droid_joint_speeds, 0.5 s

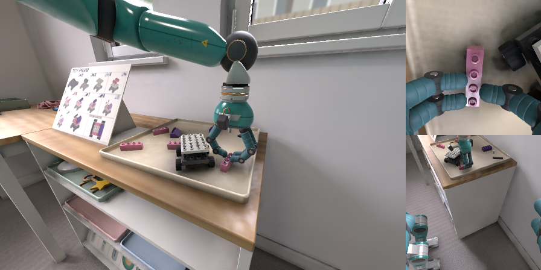R joints 17 68 45 118 128 -89 49, 364 -303 294, 22 82 -52, 97 -23 5, 126, tips 0 -75 146, 12 74 147, -12 74 147. L joints 96 68 -82 115 -97 75 169, 452 190 23, 0 0 -100, -16 99 0, 11, tips 0 14 130, 12 -14 131, -12 -14 130. Torso joints 405. Base. Head 38 22. Camera 172 57 210, 73 57 -37, 62 -79 0

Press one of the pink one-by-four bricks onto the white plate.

[0.00, 0.00, 0.00, 0.00, 0.00, 0.00, 0.00, 0.00, 0.000, 0.000, 0.000, 0.000, 0.000, 0.000, 0.000, 0.000, 0.000, 0.00, 0.00, 0.00, 0.00, 0.00, 0.00, 0.00, 1.00, 0.000, -0.018, -0.013, 0.000, 0.015, -0.009, 0.000, 0.015, -0.009, 0.000, 0.000, 0.000, 0.000, 0.00, 0.00]
